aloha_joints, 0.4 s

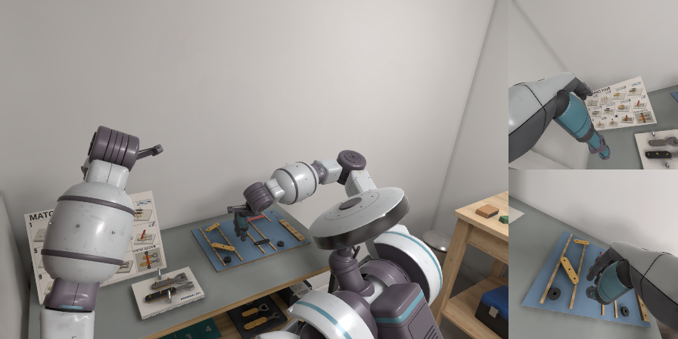R joints 147 40 -97 125 72 -99 110, 665 -93 104, -1 2 -100, 88 -48 -1, 12, tips 22 42 153, 34 74 155, 9 74 155. L joints 145 68 -54 106 82 -96 38, 660 397 449, 24 -8 -97, -97 -4 -24, 119, tips 22 14 152, 30 -130 154, 6 -130 154. Torso joints 270. Base. Camera -164 690 884, 64 -65 -40, -70 -71 3
[2.526, 1.184, -0.946, 1.845, 1.429, -1.681, 0.665, 1.00, 0.022, 0.014, 0.152, 0.030, -0.130, 0.154, 0.006, -0.130, 0.154, 2.561, 0.702, -1.695, 2.179, 1.255, -1.729, 1.924, 0.10, 0.022, 0.042, 0.153, 0.034, 0.074, 0.155, 0.009, 0.074, 0.155, 0.270, 0.000, 0.000, 0.000]

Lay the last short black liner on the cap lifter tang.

[2.526, 1.184, -0.946, 1.843, 1.429, -1.681, 0.664, 1.00, 0.022, 0.014, 0.152, 0.030, -0.130, 0.154, 0.006, -0.130, 0.154, 2.554, 0.905, -1.735, 2.238, 1.186, -1.671, 1.794, 0.10, 0.022, 0.042, 0.153, 0.034, 0.075, 0.155, 0.009, 0.074, 0.155, 0.269, 0.000, 0.000, 0.000]
